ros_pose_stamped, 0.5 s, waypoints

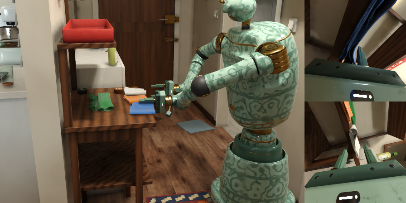R 497 -374 784, 100 0 0, 0 -2 100, 49. L 610 -109 807, 99 -11 -1, 4 27 96, 13. Base. Camera 848 1419 1324, -18 -93 -31, -98 19 0
right_pose: {position: {x: 0.4970, y: -0.3737, z: 0.7842}, orientation: {x: 0.503, y: 0.495, z: 0.505, w: 0.497}}
right_gripper: {position: 0.0489}
left_pose: {position: {x: 0.6102, y: -0.1086, z: 0.8070}, orientation: {x: 0.458, y: 0.542, z: 0.394, w: 0.584}}
left_gripper: {position: 0.0129}
base: {forward: 0.0000, left: 0.0000, turn_left: 0.000}

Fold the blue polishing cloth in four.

right_pose: {position: {x: 0.4970, y: -0.3736, z: 0.7843}, orientation: {x: 0.503, y: 0.495, z: 0.505, w: 0.497}}
left_pose: {position: {x: 0.6098, y: -0.1059, z: 0.8086}, orientation: {x: 0.405, y: 0.581, z: 0.338, w: 0.619}}
left_gripper: {position: 0.0159}
base: {forward: 0.0000, left: -0.0001, turn_left: 0.000}
